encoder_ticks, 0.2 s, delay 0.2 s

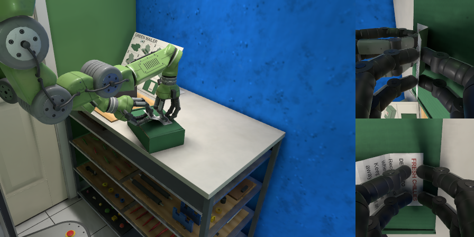R joints -18 15 68 15 44 -124 64, 571 -40 908, -2 0 -100, 100 -5 -2, 5, tips 19 -11 147, 18 10 146, -18 11 146, -18 -11 147. L joints -50 -40 60 80 -35 -67 78, 492 -36 937, 91 -5 -41, -41 2 -91, 0, tips 19 11 144, 18 -4 142, -18 -4 142, -18 11 144. Torso joints 712. Base. Camera 58 -890 1459, 49 72 -49, 85 -53 6
1848,2219,2820,2223,2543,640,2773,5,19,-11,147,18,10,146,-18,11,146,-18,-11,147,1476,1588,2728,2962,1654,1288,2936,0,19,11,144,18,-4,142,-18,-4,142,-18,11,144,712,0,0,2048

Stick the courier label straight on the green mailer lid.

1848,2219,2806,2224,2538,651,2767,8,19,-11,147,18,14,148,-18,11,146,-18,-11,147,1478,1590,2729,2960,1656,1289,2933,34,18,30,146,18,-22,146,-18,-22,146,-18,29,146,712,0,0,2048
